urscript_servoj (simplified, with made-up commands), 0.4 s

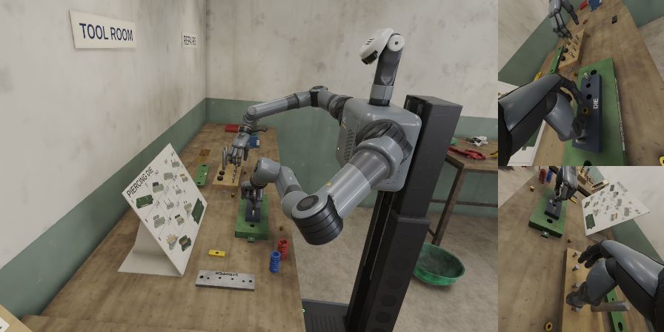R joints 44 90 -57 99 127 -53 -65, 520 -359 108, 0 0 -100, 36 93 0, 68, tips 17 5 123, 27 88 125, 6 89 125, -16 89 121. L joints 44 53 -74 128 37 -52 33, 430 -11 64, -1 0 -100, -54 84 1, 8, tips 16 -28 108, 25 -59 109, 6 -45 64, -14 -43 57. Torso joints 685. Base. Camera 385 976 633, 7 -92 -38, -99 -10 6
right: servoj([0.7612, 1.5720, -0.9905, 1.7348, 2.2114, -0.9231, -1.1304])
right: rq_move(76)
right: set_thumb([0.017, 0.005, 0.123])
right: set_index([0.027, 0.088, 0.125])
right: set_middle([0.006, 0.089, 0.125])
right: set_ring([-0.016, 0.089, 0.121])
left: servoj([0.7753, 0.9234, -1.2829, 2.2310, 0.6510, -0.9074, 0.5734])
left: rq_move(234)
left: set_thumb([0.016, -0.028, 0.108])
left: set_index([0.025, -0.059, 0.109])
left: set_middle([0.006, -0.045, 0.064])
left: set_ring([-0.014, -0.043, 0.057])
set_torso([0.685])
set_base([0.000, 0.000, 0.0000])

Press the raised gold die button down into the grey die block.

right: rq_move(75)
right: set_thumb([0.017, 0.004, 0.124])
right: set_index([0.027, 0.089, 0.125])
left: servoj([0.7648, 0.9867, -1.2742, 2.2777, 0.6748, -0.9081, 0.5581])
left: rq_move(162)
left: set_thumb([0.017, -0.011, 0.113])
left: set_index([0.027, -0.081, 0.113])
left: set_middle([0.006, -0.044, 0.074])
left: set_ring([-0.013, -0.041, 0.065])
set_base([0.000, 0.000, 0.0004])
